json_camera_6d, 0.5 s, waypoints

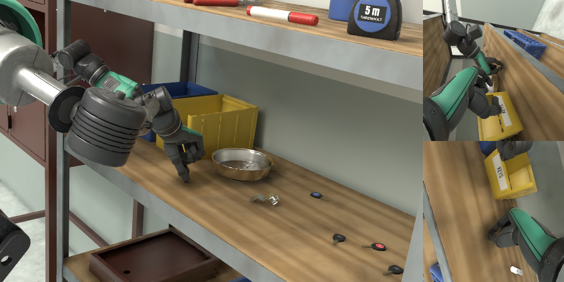R -58 80 1261, 24 94 22, 26 -28 92, 0, tips 15 40 124, 17 51 125, 6 44 69, -10 41 61, -21 40 55. L -175 -43 1324, 50 64 58, -57 -25 78, 16, tips 17 -25 106, 17 -68 108, 6 -44 74, -10 -40 66, -21 -39 59. Camera 493, 9 -94 -32
{"right": {"position": [-0.058, 0.080, 1.261], "rotation": [-0.935, 0.169, 0.311, 0.256, -0.285, 0.924], "gripper": 0.000, "thumb": [0.015, 0.040, 0.124], "index": [0.017, 0.051, 0.125], "middle": [0.006, 0.044, 0.069], "ring": [-0.010, 0.041, 0.061], "little": [-0.021, 0.040, 0.055]}, "left": {"position": [-0.175, -0.043, 1.324], "rotation": [-0.647, 0.724, -0.238, -0.572, -0.255, 0.780], "gripper": 0.016, "thumb": [0.017, -0.025, 0.106], "index": [0.017, -0.068, 0.108], "middle": [0.006, -0.044, 0.074], "ring": [-0.010, -0.040, 0.066], "little": [-0.021, -0.039, 0.059]}}

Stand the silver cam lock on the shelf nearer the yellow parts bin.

{"right": {"position": [-0.035, 0.060, 1.237], "rotation": [-0.943, 0.154, 0.296, 0.245, -0.284, 0.927], "gripper": 0.016, "thumb": [0.015, 0.021, 0.125], "index": [0.015, 0.069, 0.126], "middle": [0.006, 0.044, 0.074], "ring": [-0.010, 0.039, 0.065], "little": [-0.020, 0.038, 0.058]}, "left": {"position": [-0.175, -0.043, 1.324], "rotation": [-0.647, 0.724, -0.238, -0.572, -0.255, 0.780], "gripper": 0.016, "thumb": [0.017, -0.025, 0.106], "index": [0.017, -0.068, 0.107], "middle": [0.006, -0.044, 0.074], "ring": [-0.010, -0.041, 0.066], "little": [-0.021, -0.038, 0.059]}}
